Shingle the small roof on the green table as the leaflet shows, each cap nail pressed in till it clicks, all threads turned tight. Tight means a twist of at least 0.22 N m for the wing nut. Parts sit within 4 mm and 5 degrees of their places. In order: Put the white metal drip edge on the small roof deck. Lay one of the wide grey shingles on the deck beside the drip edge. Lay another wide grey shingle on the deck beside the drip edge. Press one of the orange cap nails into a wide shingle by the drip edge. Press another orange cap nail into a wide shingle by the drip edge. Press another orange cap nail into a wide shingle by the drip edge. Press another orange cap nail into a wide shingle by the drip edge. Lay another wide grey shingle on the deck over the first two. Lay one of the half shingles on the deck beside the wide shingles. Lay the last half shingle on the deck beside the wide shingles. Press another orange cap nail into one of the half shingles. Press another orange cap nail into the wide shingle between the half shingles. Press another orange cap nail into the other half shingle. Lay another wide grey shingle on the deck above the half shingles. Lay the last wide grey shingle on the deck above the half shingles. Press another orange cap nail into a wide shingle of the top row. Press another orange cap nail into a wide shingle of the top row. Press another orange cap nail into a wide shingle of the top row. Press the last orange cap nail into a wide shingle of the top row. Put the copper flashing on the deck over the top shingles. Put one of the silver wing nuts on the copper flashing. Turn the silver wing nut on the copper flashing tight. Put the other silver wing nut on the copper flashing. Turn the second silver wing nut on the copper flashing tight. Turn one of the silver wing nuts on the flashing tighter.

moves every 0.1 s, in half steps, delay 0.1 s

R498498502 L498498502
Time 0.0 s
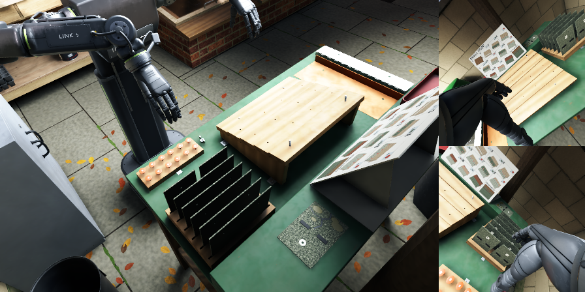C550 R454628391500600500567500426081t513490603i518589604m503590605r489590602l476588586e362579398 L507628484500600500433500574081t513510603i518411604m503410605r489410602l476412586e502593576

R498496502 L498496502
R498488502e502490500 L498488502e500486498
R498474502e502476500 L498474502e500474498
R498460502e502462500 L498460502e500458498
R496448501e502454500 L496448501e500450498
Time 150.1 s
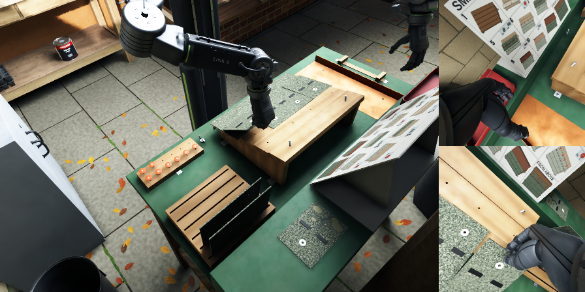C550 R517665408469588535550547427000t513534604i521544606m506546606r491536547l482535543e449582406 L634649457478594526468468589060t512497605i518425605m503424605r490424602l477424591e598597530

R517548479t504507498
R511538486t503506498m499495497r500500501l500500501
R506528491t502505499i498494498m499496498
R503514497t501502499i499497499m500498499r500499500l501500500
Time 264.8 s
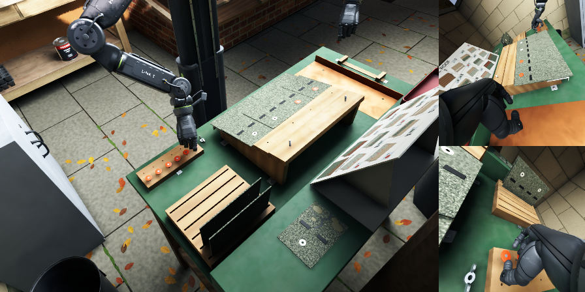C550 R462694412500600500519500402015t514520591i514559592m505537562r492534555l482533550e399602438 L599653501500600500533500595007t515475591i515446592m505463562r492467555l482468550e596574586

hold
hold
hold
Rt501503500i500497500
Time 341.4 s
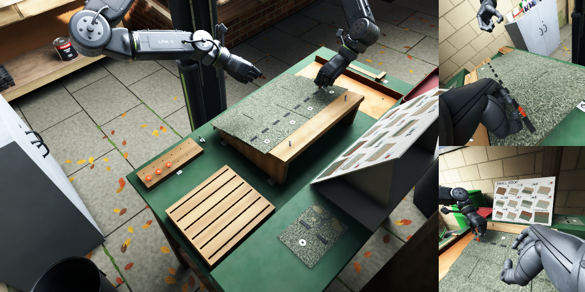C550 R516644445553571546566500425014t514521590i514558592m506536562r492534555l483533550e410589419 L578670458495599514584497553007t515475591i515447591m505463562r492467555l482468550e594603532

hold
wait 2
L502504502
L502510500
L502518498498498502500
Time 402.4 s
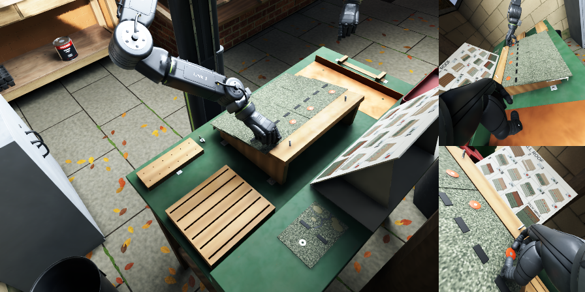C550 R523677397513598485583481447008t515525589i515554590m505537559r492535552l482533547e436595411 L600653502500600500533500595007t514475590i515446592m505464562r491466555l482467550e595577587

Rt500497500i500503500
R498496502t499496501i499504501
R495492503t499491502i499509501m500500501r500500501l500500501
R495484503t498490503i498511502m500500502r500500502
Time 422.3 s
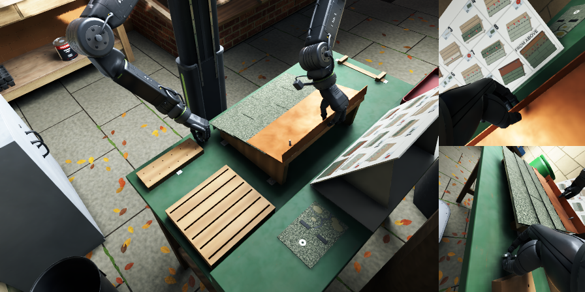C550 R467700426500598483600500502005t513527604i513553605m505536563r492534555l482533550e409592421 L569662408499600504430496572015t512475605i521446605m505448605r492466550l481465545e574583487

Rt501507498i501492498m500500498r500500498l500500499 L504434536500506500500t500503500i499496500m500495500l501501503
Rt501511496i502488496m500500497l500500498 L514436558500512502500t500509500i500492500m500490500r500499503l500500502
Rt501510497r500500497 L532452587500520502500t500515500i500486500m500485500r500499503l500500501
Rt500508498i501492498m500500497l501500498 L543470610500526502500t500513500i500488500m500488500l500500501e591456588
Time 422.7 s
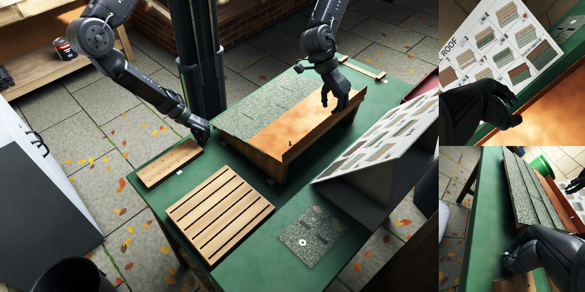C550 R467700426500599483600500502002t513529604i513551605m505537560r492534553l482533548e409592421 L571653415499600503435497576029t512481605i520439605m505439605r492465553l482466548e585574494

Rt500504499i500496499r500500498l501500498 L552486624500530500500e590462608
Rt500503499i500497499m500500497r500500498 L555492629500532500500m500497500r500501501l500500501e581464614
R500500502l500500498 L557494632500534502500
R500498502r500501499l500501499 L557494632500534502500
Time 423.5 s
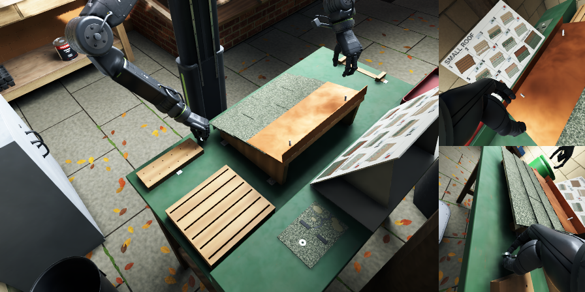C550 R467697426500598483600501502003t513528604i513551605m505537557r492534551l482534546e408589421 L589650457499600502467498594045t512490605i520432605m505432605r492466555l482467550e607566538

R497414493 L557496632498532500500e500498656
R500402484t501505499 L557494632498532502500e487500651
R519402463t501506499i501495499m500500499r499501499l500500499 L555494631500534502500e476498644
R539412445t501507498i501494498e490458500 L555494629500534502500e466498634
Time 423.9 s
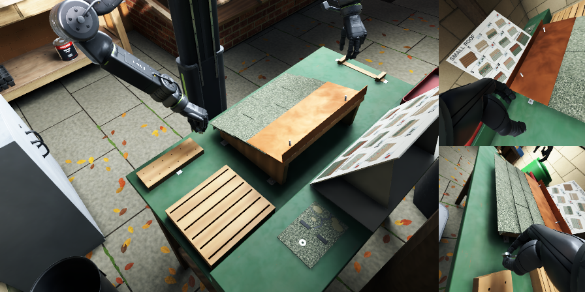C550 R467682423499598482600501502003t513528604i513551605m505537557r492535550l482534546e402578421 L599650479499600501486499599045t512490605i520432605m505432605r492466555l483467550e605566564

R564424426t500508498i501492498m500500498r500501498l500500498e513462480 L554496623500532500500e458502622
R578434417t500504499i501495499m500501498e532472468 L552496614498530500500e456506607
R587440413t500503499i501496499m500501500l500501500e548476460 L541496591498524500500
R591444416498502498500m500500501r500500501l500500501e556484459 L530496566498518500500
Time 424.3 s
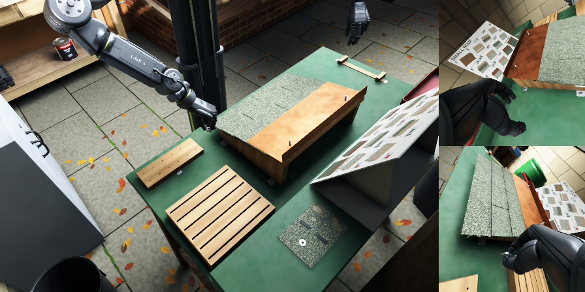C550 R480670410500598483600501502003t513529604i513551605m505537555r492535549l482534544e406572417 L607649498500600501503499600045t512490605i520432605m505432605r492466555l483467550e598566583

R600448430497508495500t500505499i500495499e558492462 L516498538
R609454444494512492500t500504499i500496499e563508465
R617460461492518490500
R625466473488520489500
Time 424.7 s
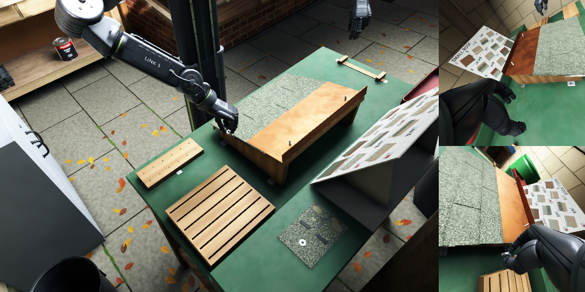C550 R500662399502598479600497495003t513528604i513551605m505537556r492535550l482534545e416572411 L609649503500600500508500600045t512490605i520432605m505432605r492466555l483467550e596566587

R630468480489522487500t501505498i501494498 L498498502
R633468485487524487500t501507498i501493498m500500499r500500499l500500499
R629472484489524485500t501508498i501492498r500500498
R622478484489520487500t500509497i501491497m500501498l500501499
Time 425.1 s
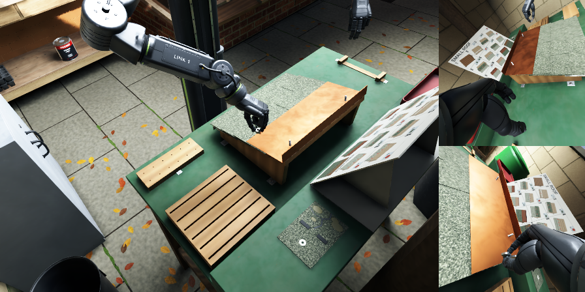C550 R523657395505596473598489482003t513529604i513551605m505537555r492535549l482534544e430579407 L609649503500600500508500600045t512490605i520432605m505432605r492466555l483467550e596566587

R604490482490516490500t500509497r499501498l500501499
R580502483494510492500i502490496m500501498l500501499e577526495
R550508487i502490497
R526510492t501510497
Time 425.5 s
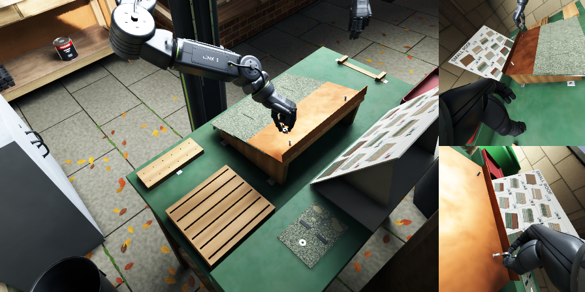C550 R536657393507595470596486478003t513529604i513550605m505538553r491536547l481535543e443583405 L610649503500600500508500600045t512490605i520432605m505432605r492466555l483467550e596566587

R509508496498502498500
Rt501507498i501493498
Rt501504500i500496499m500499501r500500501
Rm500499502r500499502l501499501
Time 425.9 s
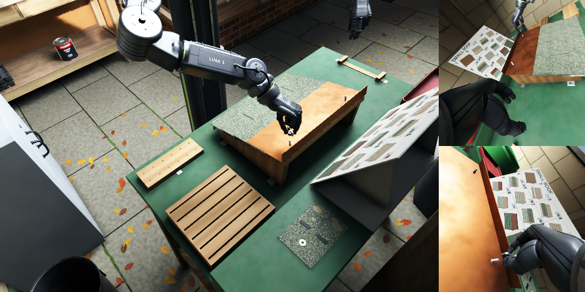C550 R537658392508595469596485477003t513528604i514551605m505538553r491536547l481535543e445584406 L609649503500600500508500600045t512490605i520432605m505432605r492466555l483467550e596566587

Rt500504499i500496499m500499503l501499502
Rm500500503r500499502
hold
hold
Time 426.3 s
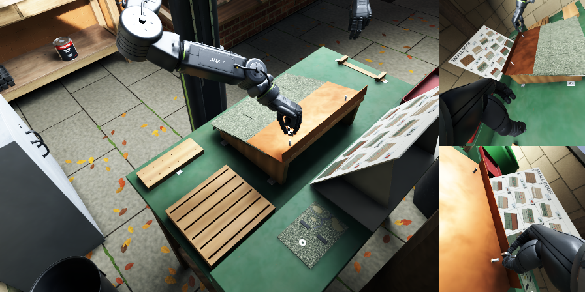C550 R537658392508595469596485477003t513528604i513551605m505537556r491535550l482534545e445584406 L609649503500600500508500600045t512490605i520432605m505432605r492466555l483467550e596566587

Rt500503499i500497499m500500501r500500501l500500501 L496500499
hold
R498498502m500500501
Rt501504499i501496499
Ri501495499
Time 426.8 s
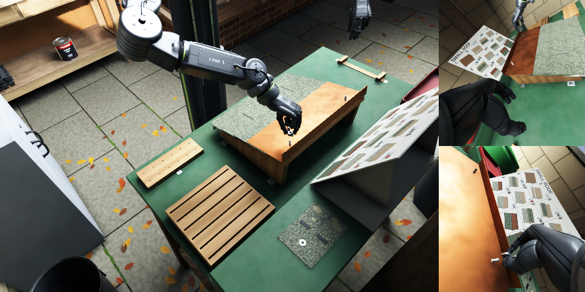C550 R537658392508595469596485477004t513528604i513552605m505537557r491535551l482534546e445584406 L609649503500600500508500600045t512490605i520432605m505432605r492466555l483467550e596566587

hold
Rt500504499
R498502500
R496506499
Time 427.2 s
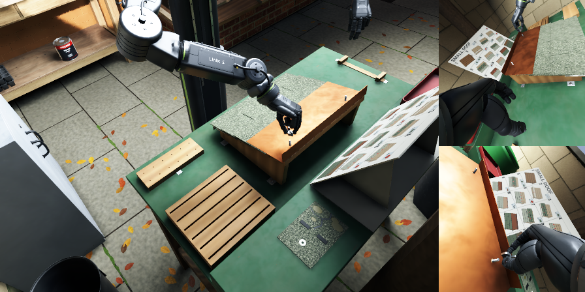C550 R537658392508595469596485477003t513528604i513551606m505537557r491535551l482534546e445584406 L609649503500600500508500600045t512490605i520432605m505432605r492466555l483467550e596566587

R497512497
R497518497
R497520495
R498516498
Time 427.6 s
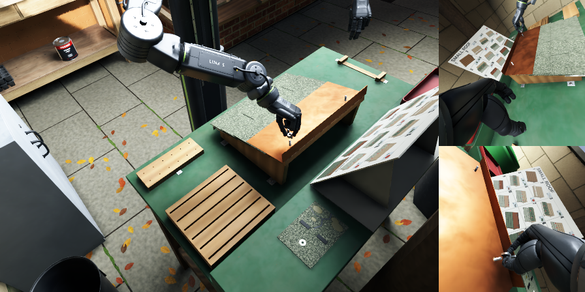C550 R537661391508595469596485477003t513528604i513551606m505537557r491535551l482534546e445586406 L609649503500600500508500600045t512490605i520432605m505432605r492466555l483467550e596566587

R498510500
Rt500503499i500496499
hold
hold
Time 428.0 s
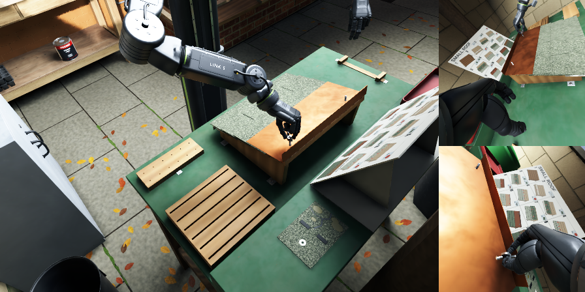C550 R537662391508595469596485477004t513528604i513551606m505537557r491535551l482534546e445587406 L609649503500600500508500600045t512490605i520432605m505432605r492466555l483467550e596566587

Rt500504499l501499501
R498502500
R498504500
R500506500
R500508500
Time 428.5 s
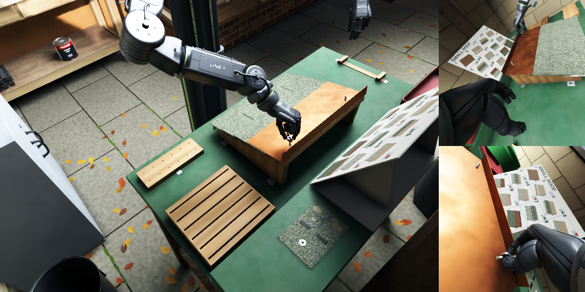C550 R537663391508595469596485477004t513528604i513551606m505537557r491535551l482533547e446587406 L609649503500600500508500600045t512490605i520432605m505432605r492466555l483467550e596566587

R500510500
R498512498
R498512498
R498512500
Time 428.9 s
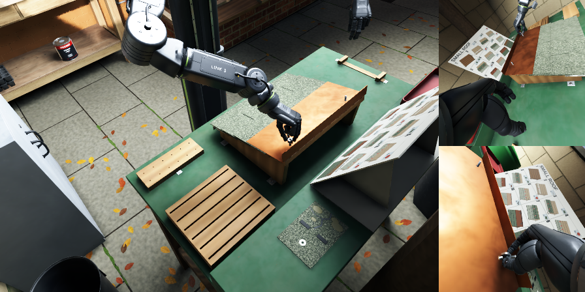C550 R537665391508595469596485477004t513528604i513551606m505537557r491535551l482533547e446589407 L609649503500600500508500600045t512490605i520432605m505432605r492466555l483467550e596566587

R500512500
R500512500
R500510498
R498506500
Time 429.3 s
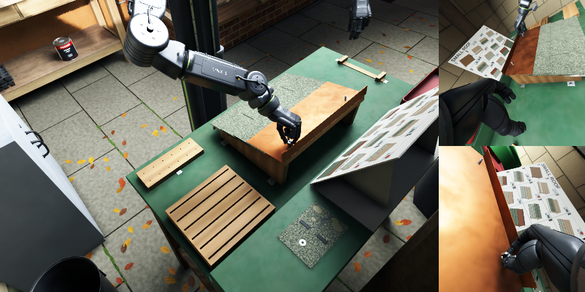C550 R538667390508595469596485477004t513528604i513551606m505537557r491535551l482533547e447590407 L609649503500600500508500600045t512490605i520432605m505432605r492466555l483467550e596566587

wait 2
R498502500t499503499r500500501
Ri500498499
Rt500501500i500499500r500499500
R496500501502498500500t501500500i500501500r500500499
R494498501507498497500t501499500i500501500
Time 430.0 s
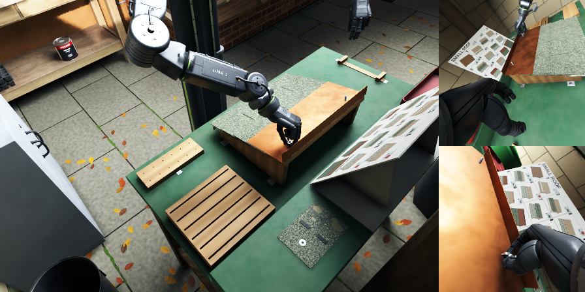C550 R538668390508595469596485477004t513527604i513551606m505537557r491535552l482533547e447590408 L609649503500600500508500600045t512490605i520432605m505432605r492466555l483467550e596566587

R490496500511498496500t501498500i500502500
R485496501513498495500t500497500i500502500
R483496502515498495500t500494500i500506500m500500501r500500501
R483496502515498495500t500489500i500512499m500499503r500500502l500500501
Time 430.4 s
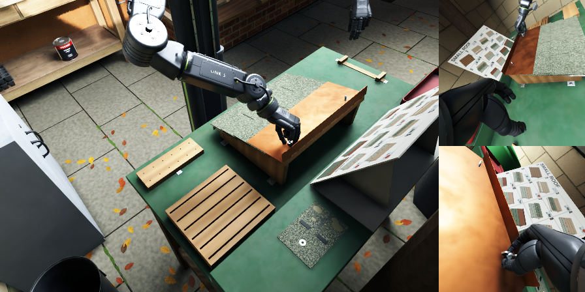C550 R537668391510596475596484477009t513525604i513555606m505537557r491535551l482533547e445589407 L609649503500600500508500600045t512490605i520432605m505432605r492466555l483467550e596566587

R485494503515498495500t500489500i500513498r500499503
R489494502513498497500i500511498m500499503l500500501
R490496500511498498500i500503500m500500502r500499502l500500501
R492498492506498499500i500498501l500500501
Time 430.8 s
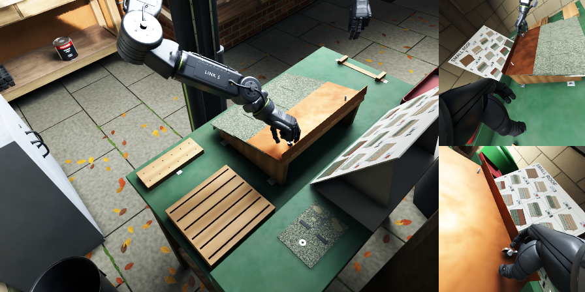C550 R535667391512598483596484477026t513514604i513569604m505536561r491534554l482533548e444587406 L609649503500600500508500600045t512490605i520432605m505432605r492466555l483467550e596566587

R491496484i500496501r500500501l500500501
R484498482m500500501r500500501l500500501
R475498484500498500500
R467502493l501500501
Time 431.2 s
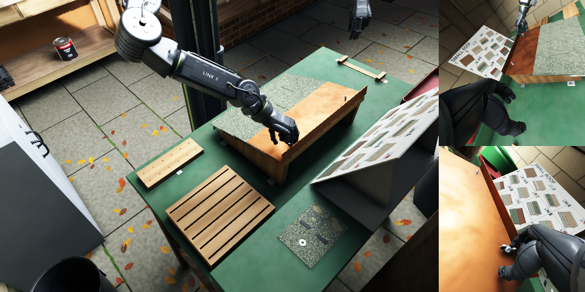C550 R533667389513598485596484478026t513513604i513568605m505536562r492534555l482533549e443585406 L609649503500600500508500600045t512490605i520432605m505432605r492466555l483467550e596566587

R463504500500498500500
R462506512500498500500i499496500
R470508522i499494500
R481508531500498500500i500493500
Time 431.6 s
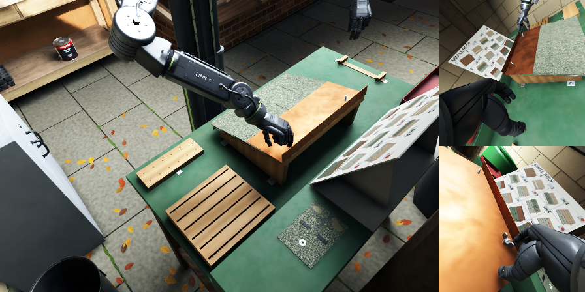C550 R528667389513598485596484479028t513513604i512571605m505536562r492534555l482533550e438585407 L609649503500600500508500600045t512490605i520432605m505432605r492466555l483467550e596566587

R494506538i501492500
R508504537500496500500i502492500
R519502533i502493500 L498498502
R530498521500496502500e532500495
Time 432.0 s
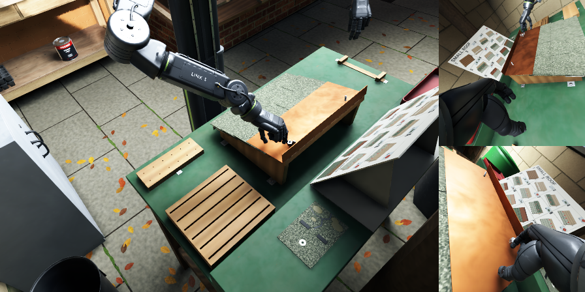C550 R528668394513598486597484480024t513513604i512562605m505536562r492534555l482533550e437587407 L609649503500600500508500600045t512490605i520432605m505432605r492466555l483467550e596566587

R535496510i501499500e539494492
R536494496i501502500e541488491
R530494484500498500500i500505500
R520494474500496500500i500507500
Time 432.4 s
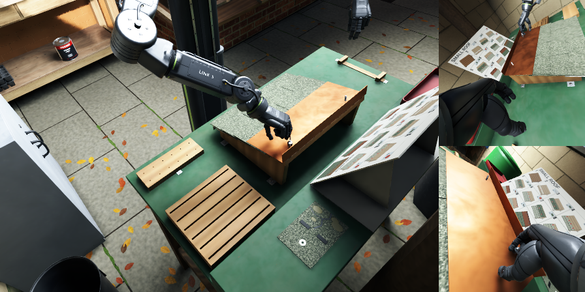C550 R533668395512598486597485481021t513513604i514558605m505536562r492534556l482533550e443586406 L609649503500600500508500600045t512490605i520432605m505432605r492466555l483467550e596566587

R509494467i499509500
R496494464i499510501
R483496465498498500500i498509501
R471498473i498507500
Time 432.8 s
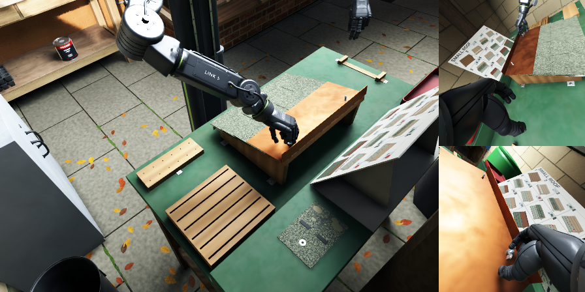C550 R534667390513598486597485483025t513513604i514565605m505536562r492534556l482533550e446583405 L609649503500600500508500600045t512490605i520432605m505432605r492466555l483467550e596566587

R465502484i498503500
R462504498500498502500
R463506510i498497500
R470506522i499494500
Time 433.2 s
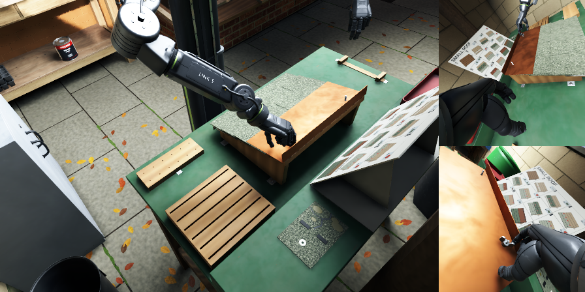C550 R529667388513598486598485485030t513513604i512574605m505536562r492534556l482533550e442582405 L609649503500600500508500600045t512490605i520432605m505432605r492466555l483467550e596566587

R479506530500498500500i500491500
R492506537i501490500
R504504538i502489500
R519502535500496500500i502490500
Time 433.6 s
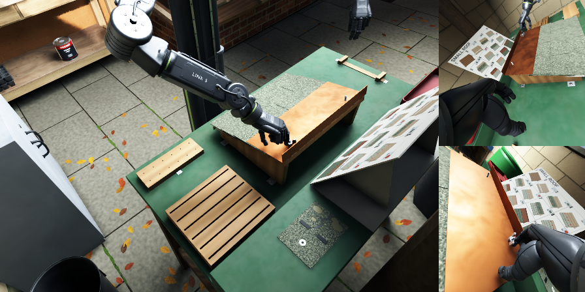C550 R527668392513598486598485485027t513513604i511569605m505536562r492534556l482533550e438585406 L609649503500600500508500600045t512490605i520432605m505432605r492466555l483467550e596566587

R529500525i502493500
R536498512
R535496498500496500500i501501500
R530494484i501504500
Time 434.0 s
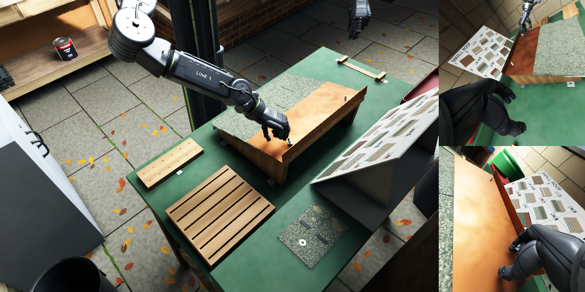C550 R532668395513598486598485487021t513513604i513557605m505536562r492534556l482533550e442585406 L609649503500600500508500600045t512490605i520432605m505432605r492466555l483467550e596566587

R522492474i500507501
R509494467500498502500i500509501
R498494465i499510501
R483496465498498502500i499509500
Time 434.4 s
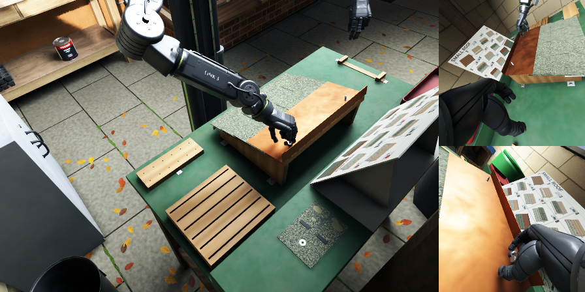C550 R535667391513598486598486489023t513513604i515562605m505536562r492534556l482533550e447582405 L609649503500600500508500600045t512490605i520432605m505432605r492466555l483467550e596566587

R472498469i498508500
R463500481498498500500
R460504495i498500500
R463506510500498500500i498497500
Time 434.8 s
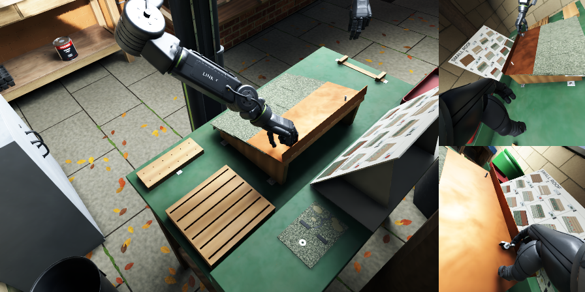C550 R531667387513598485598486490029t513513604i513573605m505536562r492534556l482533550e444581405 L609649503500600500508500600045t512490605i520432605m505432605r492466555l483467550e596566587

R469506520i498494500
R479506530500498500500i499491500
R488506534i501490500
R502504537500498500500i502489500
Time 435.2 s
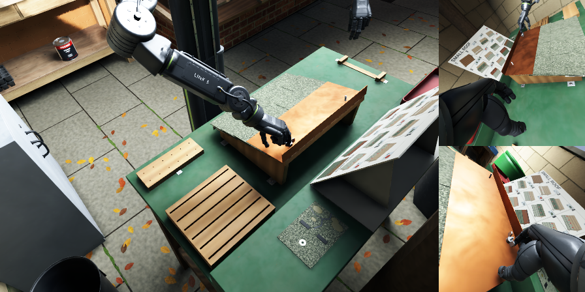C550 R527668390513598485599486491029t513513604i510573605m505536562r492534556l482533550e440582406 L609649503500600500508500600045t512490605i520432605m505432605r492466555l483467550e596566587

R514504536500496500500i502489500
R527500527i502494500
R534498514500496502500
R535494498i501502500
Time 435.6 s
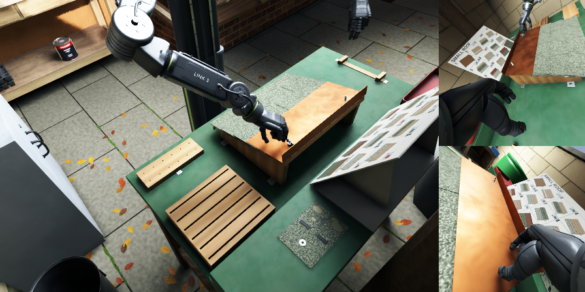C550 R530669395513598485599486492022t513513604i513559605m505536562r492534556l482533550e442584406 L609649503500600500508500600045t512490605i520432605m505432605r492466555l483467550e596566587

R532492485i501504501
R524492475500498500500i500507501
R511492468i500508501
R498494465500496500500i499509500
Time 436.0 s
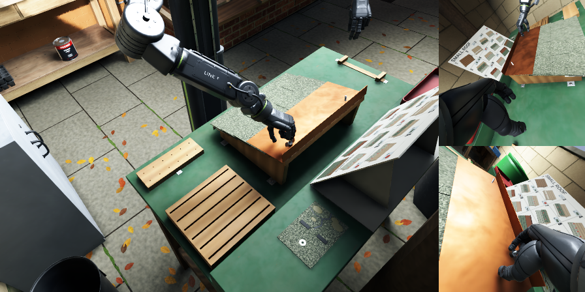C550 R534668392513598486599486493022t513513604i514560605m505536562r492534556l482533550e448582405 L609649503500600500508500600045t512490605i520432605m505432605r492466555l483467550e596566587

R486494464i498508500
R476498472i498507500
R466500480i498503500
R461504493498498500500
